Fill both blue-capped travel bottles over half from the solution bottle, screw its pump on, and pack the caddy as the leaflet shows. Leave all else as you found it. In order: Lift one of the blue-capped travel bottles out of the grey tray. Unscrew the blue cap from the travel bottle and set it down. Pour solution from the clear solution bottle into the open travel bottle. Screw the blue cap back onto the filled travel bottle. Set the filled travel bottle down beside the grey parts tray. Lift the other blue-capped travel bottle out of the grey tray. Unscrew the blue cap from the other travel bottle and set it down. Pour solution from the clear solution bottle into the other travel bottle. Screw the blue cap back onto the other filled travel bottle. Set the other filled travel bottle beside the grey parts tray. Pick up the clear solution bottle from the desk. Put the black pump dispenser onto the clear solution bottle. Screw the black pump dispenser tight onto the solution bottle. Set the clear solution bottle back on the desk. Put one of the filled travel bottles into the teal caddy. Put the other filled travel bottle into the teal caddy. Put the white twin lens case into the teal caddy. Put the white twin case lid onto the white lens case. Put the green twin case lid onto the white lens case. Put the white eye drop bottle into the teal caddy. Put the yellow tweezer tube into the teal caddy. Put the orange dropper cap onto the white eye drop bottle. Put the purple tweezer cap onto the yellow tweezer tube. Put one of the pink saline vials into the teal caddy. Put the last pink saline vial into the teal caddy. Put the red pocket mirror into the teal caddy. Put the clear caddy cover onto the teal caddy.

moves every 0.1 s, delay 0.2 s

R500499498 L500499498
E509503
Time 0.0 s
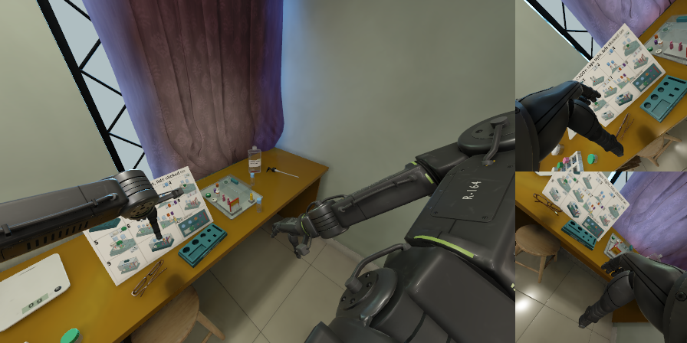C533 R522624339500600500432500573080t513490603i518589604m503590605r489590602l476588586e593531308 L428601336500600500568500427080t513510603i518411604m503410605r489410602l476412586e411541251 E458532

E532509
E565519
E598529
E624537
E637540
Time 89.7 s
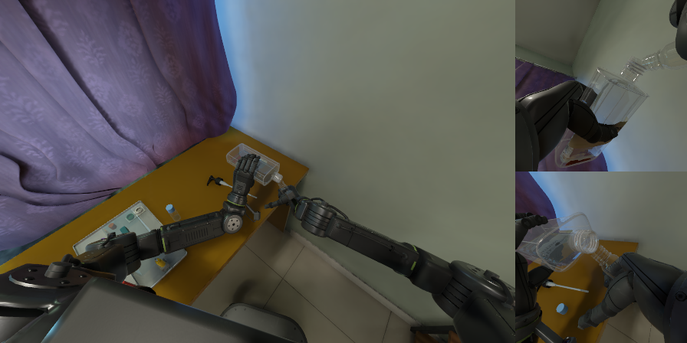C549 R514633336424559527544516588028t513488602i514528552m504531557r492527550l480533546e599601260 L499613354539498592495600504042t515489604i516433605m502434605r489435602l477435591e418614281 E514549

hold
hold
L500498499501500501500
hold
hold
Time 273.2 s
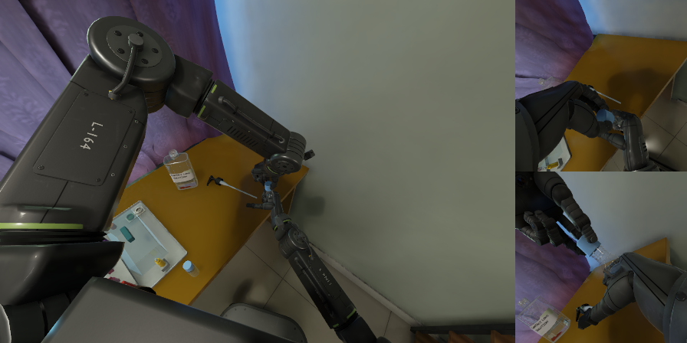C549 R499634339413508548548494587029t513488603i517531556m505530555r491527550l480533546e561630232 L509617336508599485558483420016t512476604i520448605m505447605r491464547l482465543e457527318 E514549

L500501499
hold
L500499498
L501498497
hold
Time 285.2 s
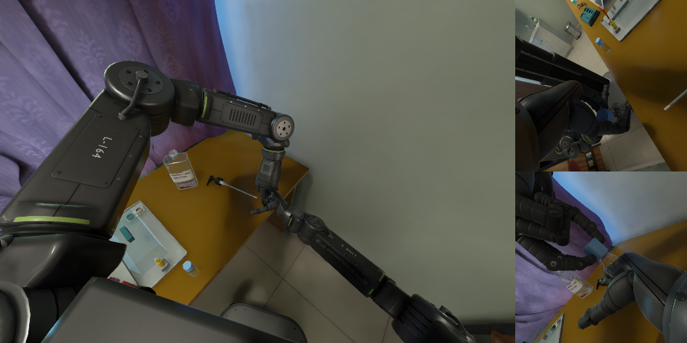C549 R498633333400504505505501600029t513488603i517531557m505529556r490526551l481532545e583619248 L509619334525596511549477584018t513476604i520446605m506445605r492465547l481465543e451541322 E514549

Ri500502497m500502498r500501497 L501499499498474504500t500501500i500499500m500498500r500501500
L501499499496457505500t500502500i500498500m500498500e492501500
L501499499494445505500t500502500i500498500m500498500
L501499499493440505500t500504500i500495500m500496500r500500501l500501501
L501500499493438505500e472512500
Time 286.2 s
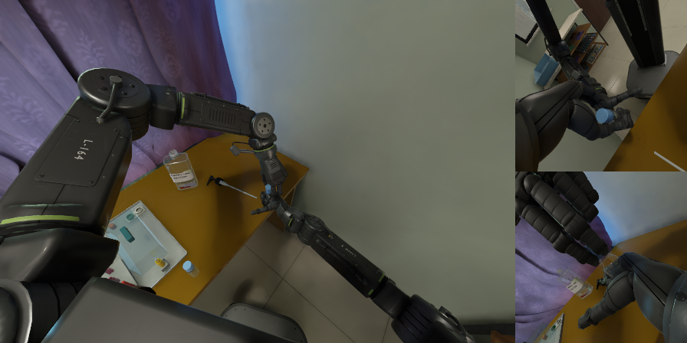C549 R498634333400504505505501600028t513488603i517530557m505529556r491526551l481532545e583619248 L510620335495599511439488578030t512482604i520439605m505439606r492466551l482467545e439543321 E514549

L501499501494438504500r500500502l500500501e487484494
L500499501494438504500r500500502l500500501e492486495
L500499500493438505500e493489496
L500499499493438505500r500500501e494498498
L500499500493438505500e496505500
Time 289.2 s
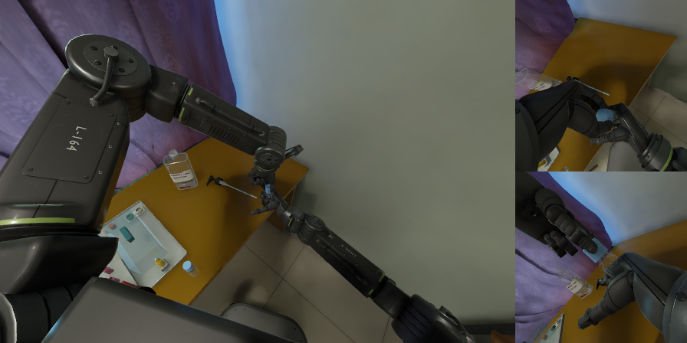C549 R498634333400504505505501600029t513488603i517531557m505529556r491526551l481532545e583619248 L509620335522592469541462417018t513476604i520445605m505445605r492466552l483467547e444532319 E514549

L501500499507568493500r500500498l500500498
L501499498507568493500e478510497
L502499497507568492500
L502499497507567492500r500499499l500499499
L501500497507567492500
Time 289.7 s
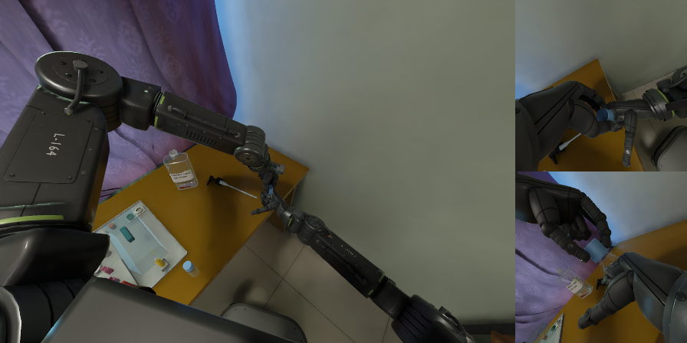C549 R498634333400504505506501600028t513488603i517530557m505529556r491526551l481532545e583619248 L509620335496595469445472421018t513476604i520445605m506445605r492467549l482467544e432537318 E514549

L501500497507568493500
L500500497506568493500
L500499497506568493500r499499499l500499499e511530505
L499500496506568493500
L499500496506569493500e526513507
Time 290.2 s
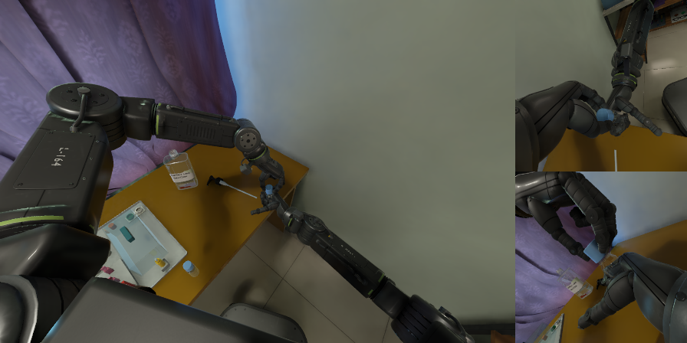C549 R498634333400504506506501600028t513488603i517530557m505529556r491526551l481532545e583619248 L510620335484598492401485506018t513476604i520445605m506445605r492466548l482466544e428549319 E514549

L499500497507569493500e530505507
Ri500501498m500501499r500501498 L499500497507568494500e535489506
L499500498507568494500e540475505
L498499498508568494500e543464503
L498499499508568494500e539467500
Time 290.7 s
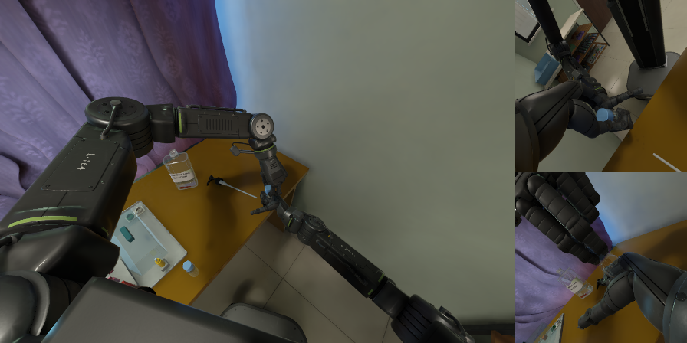C549 R498634333400504505505501600028t513488603i517530558m505529556r491526552l481532546e583619248 L510620334499599513454488588018t513476604i520445605m506445605r491465547l482465543e437554322 E514549

L498499500507564494500e531475498
Ri500501498r500501498 L498500500505544496500
L499499500503522498500
L499499500501507500500
hold
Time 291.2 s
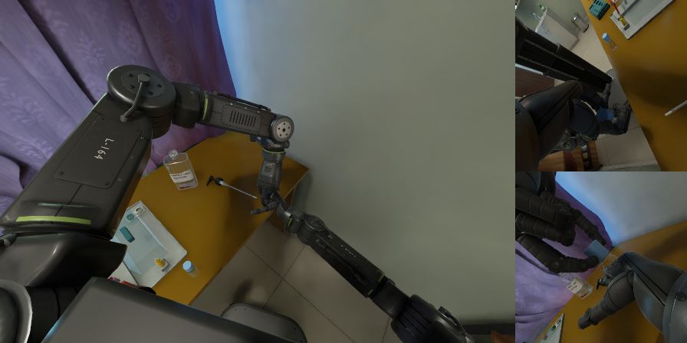C549 R498634333400504505505501600028t513488603i517530558m505529557r491526552l482532546e583619248 L509621334522597513544478587018t513476604i520445605m506445605r491465547l482465543e451542322 E514549

hold
L500499499501500499500t500488497i499507498m500506498r500499500
L500499499500498499500t500496499i500502499m500502499
L500499499498481500500t500501500i500499500m500499500r500501500e496500500
L501499499496460503500t500501500i500499500r500501500
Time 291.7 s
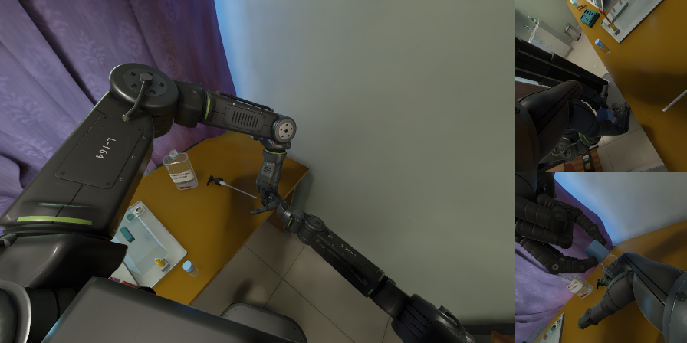C549 R498634333400504505505501600028t513488603i517530558m505529557r491526552l482532546e583619248 L509620334523597512550478584018t513476604i520445605m506445605r491465547l482465543e452542322 E514549

L502499499494445504500t501502500i500498500m500498500e487500500
L502499499493439505500t501502500i500498500m500498500
Ri500501499r500501499 L501499499493437505500t500503500i500496500m500496500e473510500
L501499500493437506500t500502500m500497500e468514499
L501499500493436505500m500499500r500500501l500500501
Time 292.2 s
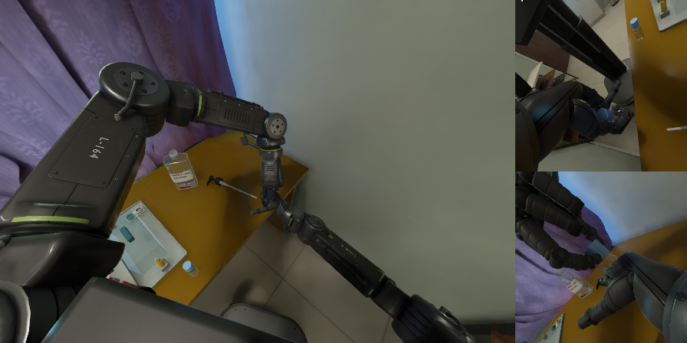C549 R498634333400504505505501600028t513488603i517530558m505529557r491526552l482532546e583619248 L510620334508598516487485598024t513479604i520442605m506441605r491465547l482465543e445542322 E514549

L501499500493436505500t500501500r500500503
L501500500493436505500t500502500r500501503l500502504e477495495
L501499500493437505500r500501505l500501503
L501499501493437505500l501501504e483489494
L500499500493437504500r500500503l501501503e488489495
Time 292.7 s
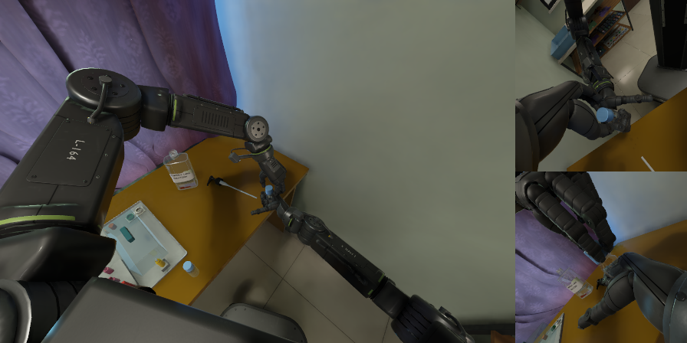C549 R498634333400504505505501600028t513488603i517530559m505529557r491526553l482532546e583619248 L510620335488599503412488546029t513481604i520439605m506440605r492466550l481466545e434541320 E514549

L500499500493437504500r500500502e490493496
L500499500493437505500r500500502e493499498
L500499500493437505500l500500501e496507500
L500499501494436505500l500500501
L500499501494436505500
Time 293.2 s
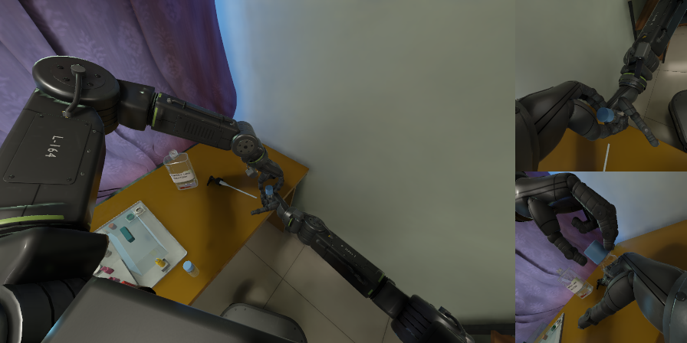C549 R498634333400504505505501600028t513488603i517530559m505529557r491526553l482532546e583619248 L509621335487597481408481464030t513482604i520439605m506440605r492466555l482467549e430538318 E514549

L499499501494436505500
L499500500493436506500e523497505
L498500499493436506500
L498500499493436507500e531496505
L498500498493436507500e532493503
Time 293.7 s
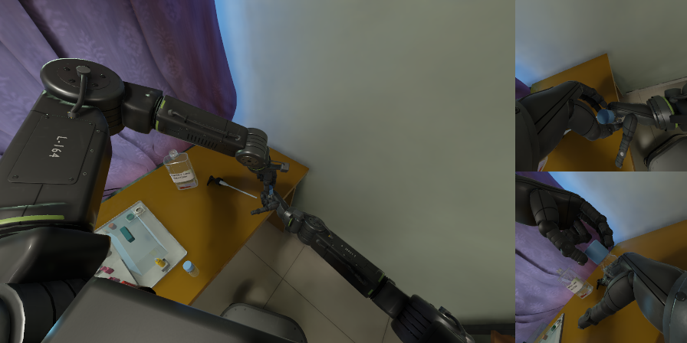C549 R498634333400504505505501600028t513488603i517530559m505529557r491526553l482532546e583619248 L510620335509594466487467406030t513482604i520439605m506440605r492466555l482467550e435538320 E514549

L498499497493436507500e534493502
L499499497493440507500e533490500
L499499497495458505500
hold
hold
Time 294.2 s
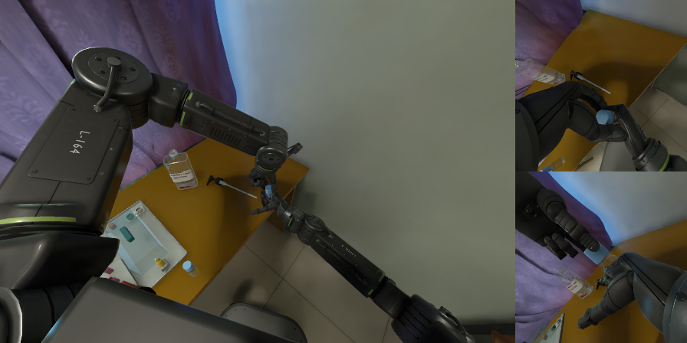C549 R498633333400504505505501600028t513488603i517530559m505529557r491526553l482532546e583619248 L509620335530592476570461440030t513482604i520439605m506440605r492466555l482467550e448535320 E514549

hold
hold
L499500498t499498500i499503500m500503500
L499500498500502500500t499492500i499509500m500508500
L499500498500503500500t500495500i500505500m500503500
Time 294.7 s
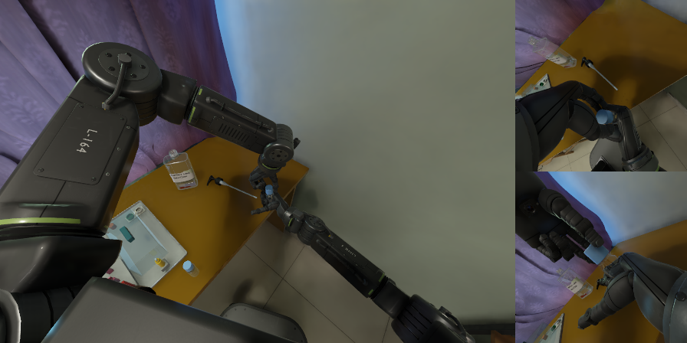C549 R498634333400504505505501600028t513488603i517530559m505529557r491526553l482532546e583619248 L510620335531592478576462448030t513482604i520439605m506440605r492466555l482467550e449535320 E514549

L500500498501508500500t501494499i500503499m500502499r500500499
L500500499503526498500t501488497i499505498m499505498r500500498l500500498e493497499
L501500500505547496500t501483495i499508497m499508497r500500497l501500498
L501499500507561494500e477498498
L501499500508566494500t500484495i499509498m500508497r500500498l501499498
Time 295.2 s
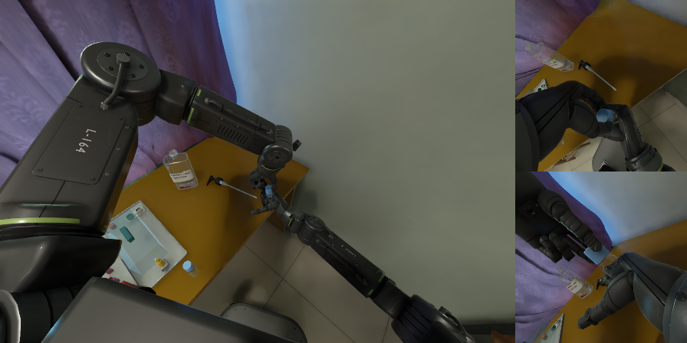C549 R498634333400504505505501600028t513488603i517530559m505529557r491526553l482532546e583619248 L509620334529592475569462439020t513477604i520444605m505444605r492466554l482467549e448534320 E514549

L502499499508567493500r500500498
L502499498508567493500r500500498l500500498e466513497
L502499498508568493500r500500498l500500498
L501500498508568493500
L501500498508568493500r500500498l500500498
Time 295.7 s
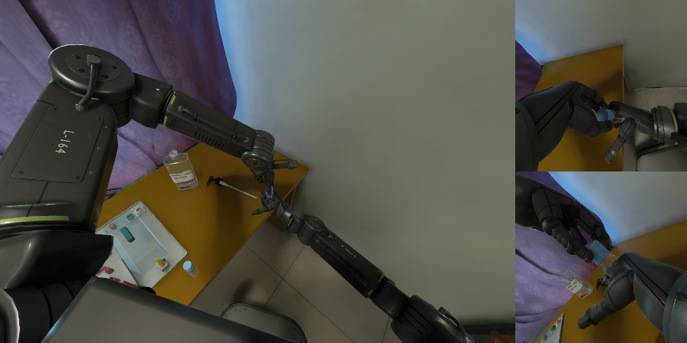C549 R498634333400504505505501600028t513488603i517530559m505529557r491526553l482532546e583619248 L510621334507594467484468407018t513476604i520445605m505445605r492466551l483467546e436536319 E514549

L501499498508567493500
L501499498508567493500
L501499497507567493500
L500500497507568493500t499485495r500499499l500499499e501535504
L500500497507564494500
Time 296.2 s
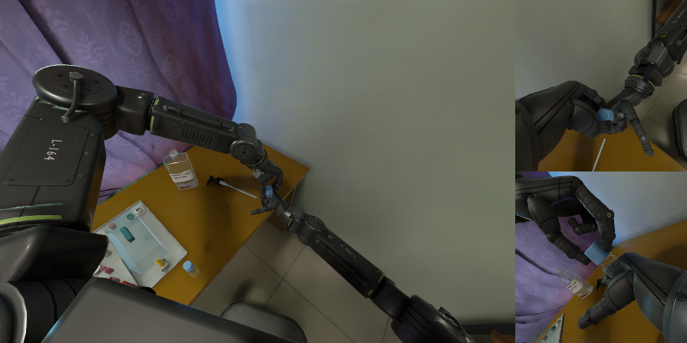C549 R498634333400504506506501600028t513488603i517530559m505529557r491526553l482532546e583619248 L509621334487598483408482465018t513476604i520445605m505445605r492467549l482467544e428542318 E514549

L500500497505545495500
L500499497502523497500
Ri500500499r500500499 L500499498t496485495i499509497r500499499l500499500
hold
hold
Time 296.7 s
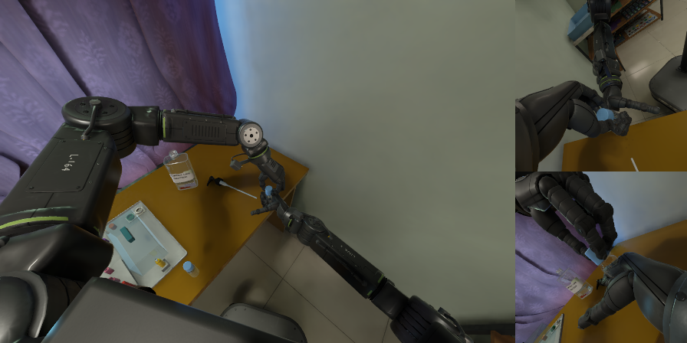C549 R498634333400504506506501600028t513488603i517530559m505529557r491526553l482532546e582619248 L510621334489599502409489541017t516475604i520445605m504446605r492466548l482466543e428554319 E514549

Rr500501498 Lt496489497i499507498m501505498r500499500
Lt498496499i500502499m500502499r499500500
Lt500501500i500499500m500499500r500501500
Lt500501500i500499500r500501500
Lt500502500i500498500m500498500
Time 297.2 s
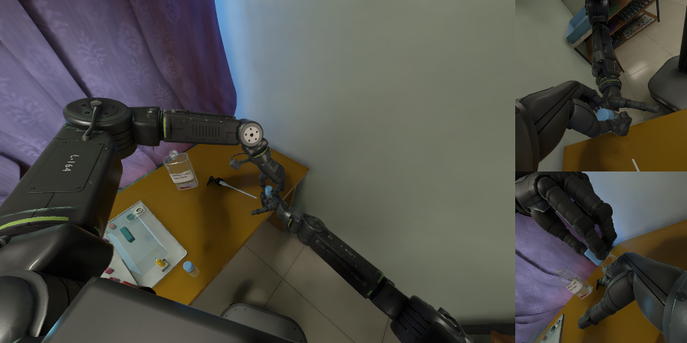C549 R498634333400504506506501600028t513488603i517530560m505529557r491526554l482532546e583619248 L510621334489599502410489541018t516476604i520445605m504445605r492465547l482465543e428554319 E514549

Lt499502500i500498500m500497500
Lt499506500i500494500m500494500r500500501l500501501
Lt498505500i500495500m500494500r500500503l500501503
Ri500500499r500500499 Lt498504500m501496500r500499504
Lt498502500r500501505l501501505
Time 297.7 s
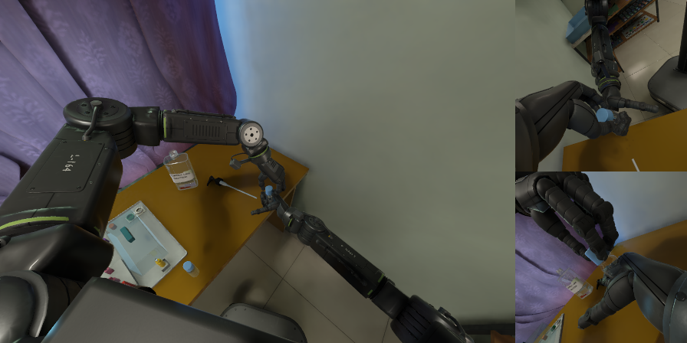C549 R498634333400504505505501600028t513488603i517530560m505529557r491526554l482532546e583619248 L510621334489599502410489542025t516479604i520441605m504441605r492465547l482465543e429554319 E514549

Lr500500503
Lr500500503l500500502
Lr500500502l500500501
Ll500500501
hold
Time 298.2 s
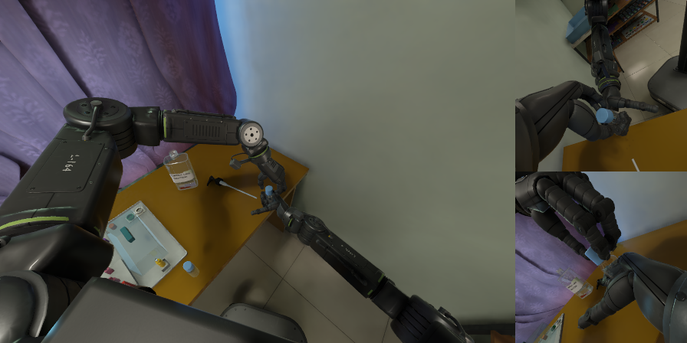C549 R498634333400504505505501600028t513488603i517530560m505529557r491526554l482532546e583619248 L510621334489599502410489542033t513484604i520438605m505438605r492466554l482467549e429554320 E514549

Lr500500501
Lt499502500i500498500m500498500
R500498500499501501500 L501498499502501499500
R500497501498503502500 L502497499504503497500i500499500
R499495502495506504500 L502496500506505495500
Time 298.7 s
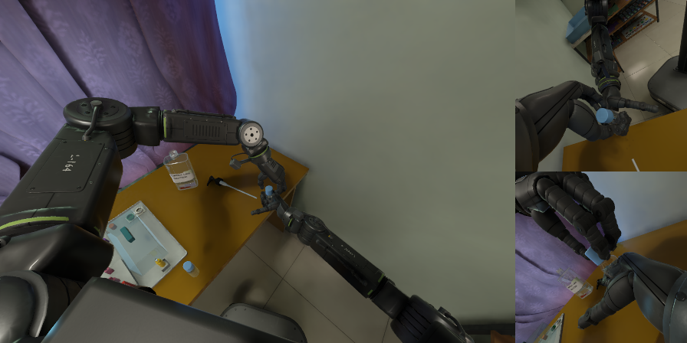C549 R498634333400504505505501600028t513488603i517530560m505528557r491526554l482532546e583619248 L510621334489599502410489542035t513484604i520437605m505436605r492466555l482467549e428554319 E514549

R498493503493509506500 L501495502507506493500
R498491504489512507500 L500493503509507491500
R498489506486514508500 L499492505509508489500
R498487506483516510500e493506496 L499491506509509487500
R498485507480517511500e487508495 L499491507509509486500e485507494
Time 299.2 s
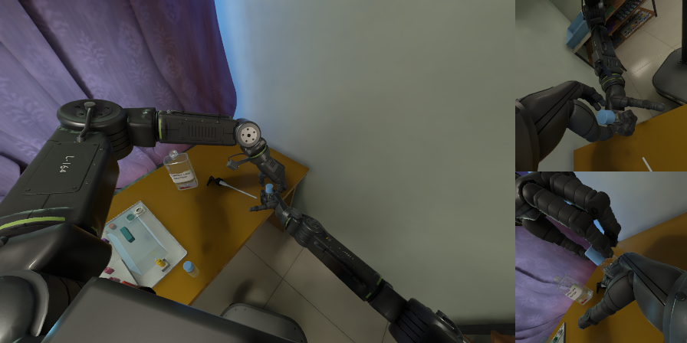C549 R497632335401499515515510598028t513488603i517530560m505528557r491526554l482532546e581620247 L510620335497599511412492547037t513485604i520436605m505436605r492466555l482467549e426554319 E514549

R497485507477517511500e481511494 L499491508508507486500
R497484508475517511500 L500490508507506486500
R498484508474517510500 L500490509506505486500
R498484509473517509500 L501490509506504487500
R499484508473516508500 L501491509506503488500
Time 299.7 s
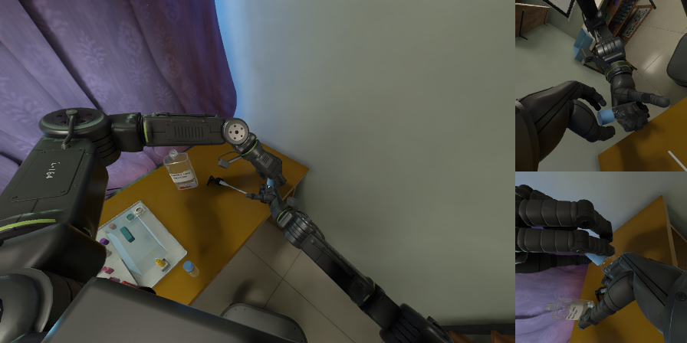C549 R497625340409492541534543584028t513488603i517530560m505528557r491526554l482532546e576623245 L511615339519595523418503557037t513485604i520436605m505436605r492466555l482467550e419557316 E514549

R499485508474514506500e476498518 L501492508506502489500
R500486507477512504500e478495521 L502495508506501490500
R500488506479510503500e480493522 L504499508506500492500
R501490505483509502500e483494520 L506503509505499494500
R501492504486507501500e486494517 L507507508504499496500
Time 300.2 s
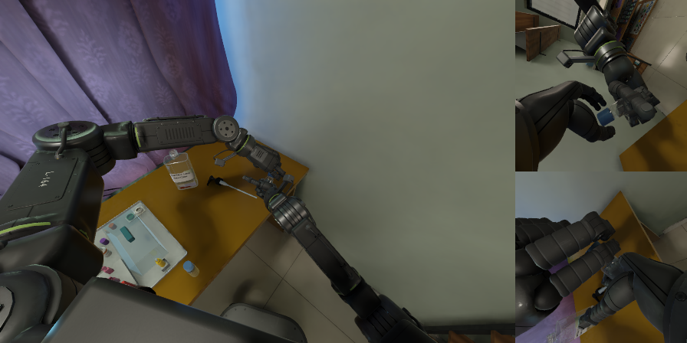C549 R497619344421504561543575551028t513488603i517530560m505528557r491526554l482532546e566624250 L512611344538588530422512562037t513485604i520436605m505436605r492466555l482467550e415562313 E514549

R501494503491504501500 L508509507
R501496502494502500500 L508511506501500500500
L508513505
L508514505
L507513504
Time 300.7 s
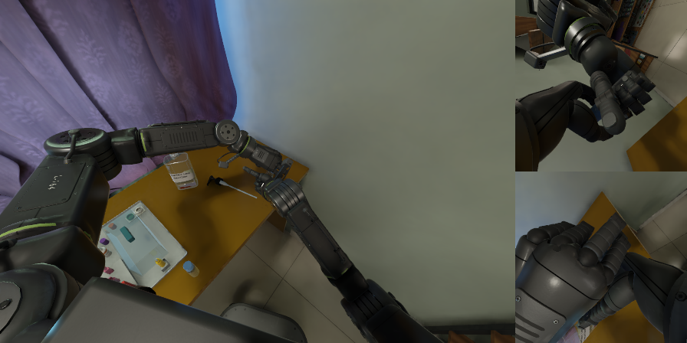C549 R497617346427515567545584531028t513488603i517530560m505528557r491526554l482532546e560621256 L515614348542584534423514562037t513485604i520436605m505436605r492466555l482467550e417566313 E514549

L506511503
L504508502
L503506501
hold
hold
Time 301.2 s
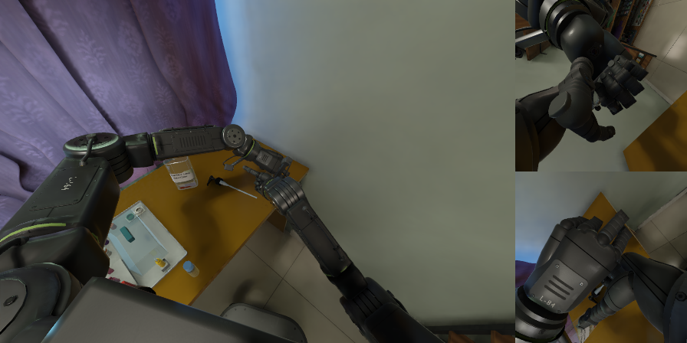C549 R497616347427516567545584530028t513488603i517530560m505528557r491526554l482532546e560621257 L517620350542584534423514562037t513485604i520436605m505436605r492466555l482467550e420569315 E514549

L501499499
hold
hold
hold
hold
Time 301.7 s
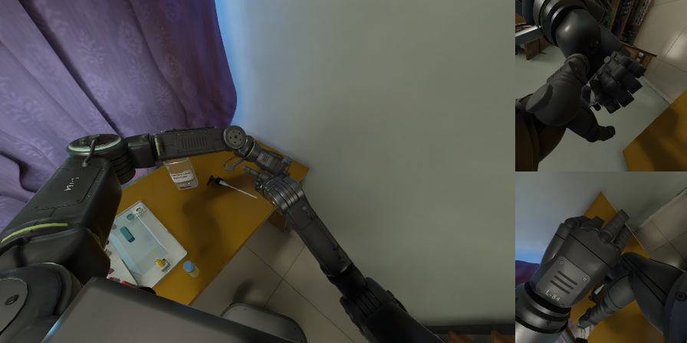C549 R497616347427516567545584530028t513488603i517530560m505528557r491526554l482532546e560621257 L518621351542584534423513562037t513485604i520436605m505436605r492466555l482467550e421570315 E514549

L501499498
hold
hold
L501499499
hold
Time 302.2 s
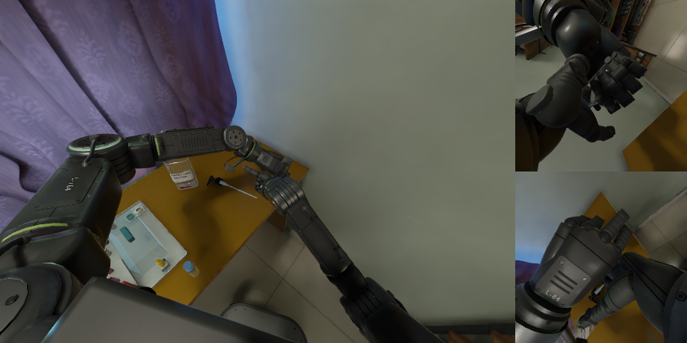C549 R497616347427516567545584530028t513488603i517530560m505528557r491526554l482532546e560621257 L518621351542584534423513562037t513485604i520436605m505436605r492466555l482467550e421570315 E514549

hold
Lt500504500i498513500m498513500
Li498519496m498519494
Li498522493m499521491
Li498521490m501519488
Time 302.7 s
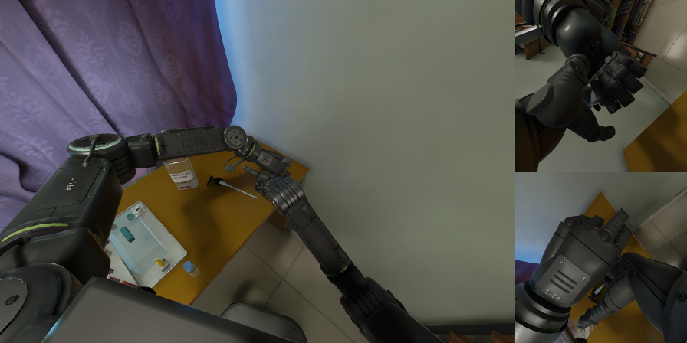C549 R497616347427516567545584530028t513488603i517530560m505528557r491526554l482532546e560621257 L518621351542584534422513562035t512486604i520439605m505438605r492466555l482467550e421570315 E514549

Li498518488m501517486
Li498512490m501515485
Li499506492m500512484
Li500503493m500507486
Li500502493m500503489
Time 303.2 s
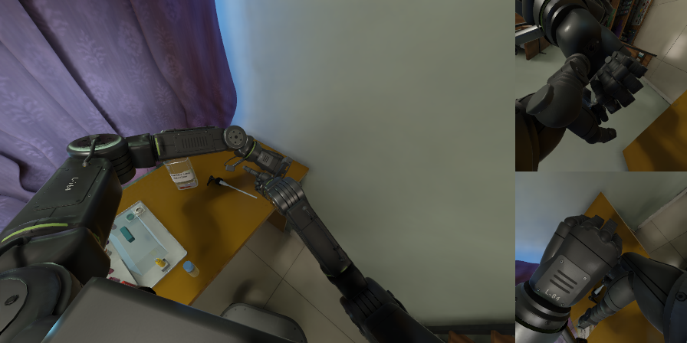C549 R497616347427516567545584530028t513488603i517530560m505528557r491526554l482532546e560621257 L518621351542584534423513562006t512489604i516471591m505470586r492466555l482467550e421570315 E514549

Li500502493m500500491
Li500501493m500498492
Li500501493m500498493
Li500500493m500497494
Rt500510502i500504495m500505497r501505496l501500500 Li500499493m500496494
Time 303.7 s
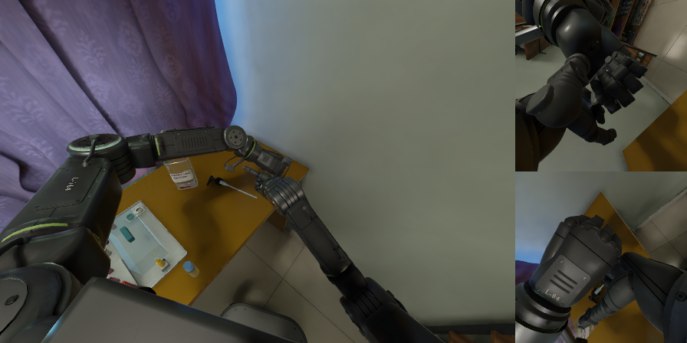C549 R497616347427516567545584530028t513488603i517530560m505528557r491526554l482532546e560621257 L518621351542584534422513562001t513490604i516475579m505476567r492466555l482467550e421570315 E514549

Rt500525502m499506498r502505496 Li500499494m500496495
Rt500536501m499506498r503505496l502500499 Li500498494m500496495
Rt501541498m499506499r502505496 Li500498494m500496495
Rt505544489m499506498r501505495 Li500498494m500496495
Rt508542478m500506497r499504494l502499499 L501499498500500500500i501497494m500496494
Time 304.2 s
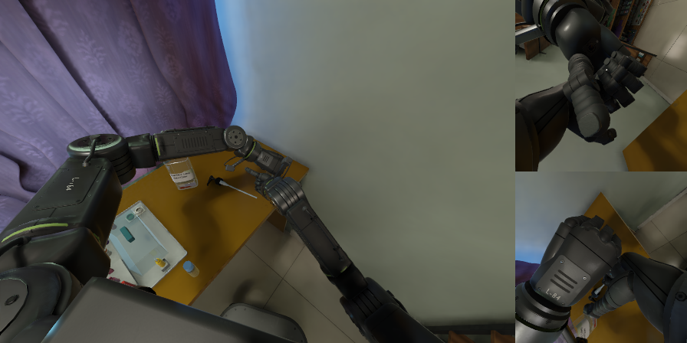C549 R497616347427516567545584530007t512511605i517531558m504530557r493528553l482532546e560621257 L518621351542584534422514562004t513489604i516474568m505471559r492466555l482467550e421570315 E514549

Rt507531477m500505495r498503493l501499500 Li501497494
Rt506524476m501504494r497503492l501498500 Li501497495m500496494
Rt506520479m501503493r496502491l499499501 L500498498i500496495
Rm501503493r497502490l498500501 Li500496496m500496494
Rm500503493r499503490l497502501 Li500496496
